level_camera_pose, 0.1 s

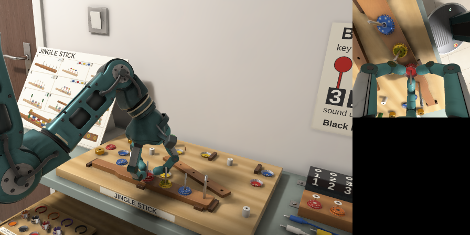R -50 364 632, 0 100 0, -100 0 -8, 25, tips 0 -22 136, 17 10 136, -18 10 136. Base. Camera 414, 2 33 95, 100 -5 0
R488591408500600500400500492025t500500500i500500500m500500500 B500500500

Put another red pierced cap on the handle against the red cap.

R488591408500600500400500492010t500503498i497495498m503497499
